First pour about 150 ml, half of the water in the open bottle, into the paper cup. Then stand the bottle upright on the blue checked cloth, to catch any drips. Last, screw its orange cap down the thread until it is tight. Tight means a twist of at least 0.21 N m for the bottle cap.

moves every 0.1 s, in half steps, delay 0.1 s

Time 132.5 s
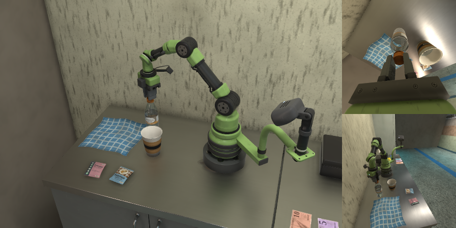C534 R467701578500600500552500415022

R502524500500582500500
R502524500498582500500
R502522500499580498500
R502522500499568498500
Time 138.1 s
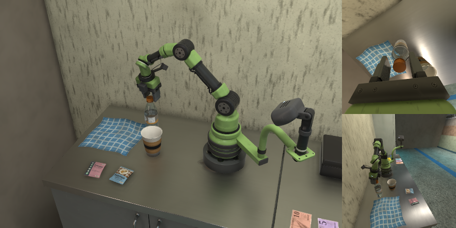C534 R469703581512598517581500442046

R500500500500500500460
hold
hold
hold
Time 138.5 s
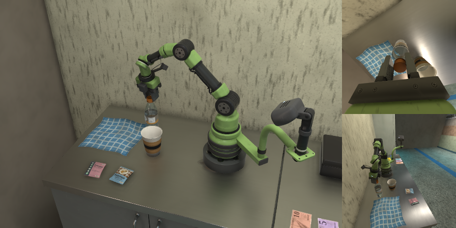C534 R469703581512598517581500442030

hold
hold
R500494500
R496490501500496500500
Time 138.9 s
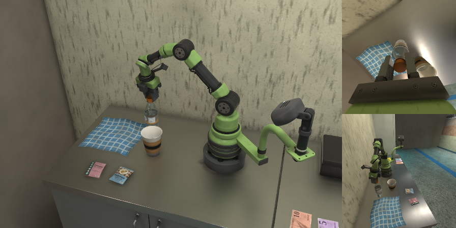C534 R469703581512598517581500442030

R477482500500482500500
R456478501500462500500
R434480502500444500500
R419488502500432500500
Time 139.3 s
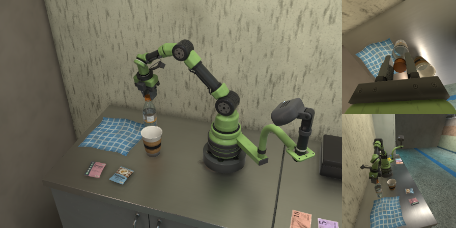C534 R465701581511598518586500450030

R413496501500426500500
R411500500500424500500
R413504501500426502500
R418508500500430502500
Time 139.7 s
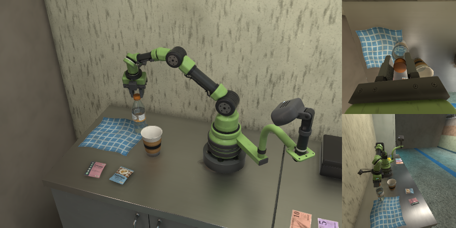C534 R449700581502598521600499495030

R440514499500448502500
R463518499500470500500
R484516500500488500500
R494510499
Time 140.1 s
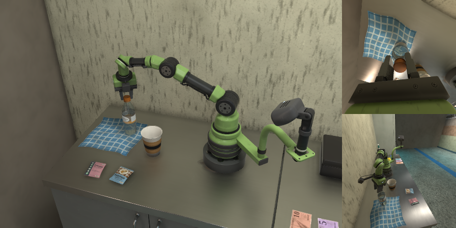C534 R439702581495598520597500524030

hold
R500502500
hold
hold
